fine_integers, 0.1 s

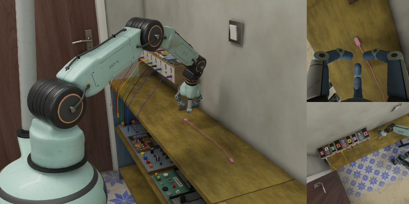R 587 357 838, 5 32 -94, 54 -81 -25, 26, tips 0 -21 133, 18 10 132, -18 10 132. Base. Camera -145 -904 1460, 38 85 -37, 90 -43 -5
58671,35729,83843,-27225,-7815,-2068,2577,0,-2085,13275,1813,1032,13248,-1820,1036,13248,0,0,0

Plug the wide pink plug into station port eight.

58731,36245,82489,-26808,-4247,-1176,2576,0,-2075,13209,1757,1075,13282,-1761,1080,13282,-17,29,0
